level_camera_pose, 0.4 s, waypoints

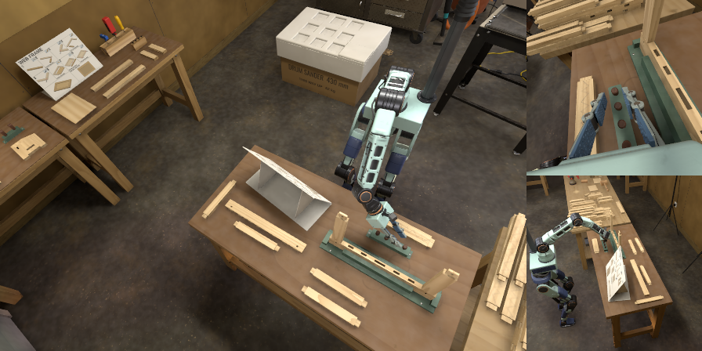R 432 1260 481, 57 71 -41, -57 0 -82, 36. Base. Camera 1353, -9 83 55, 99 11 0
R608815370557571459443500418036 B500500500

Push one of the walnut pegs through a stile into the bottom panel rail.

R614822366557571459443499418036
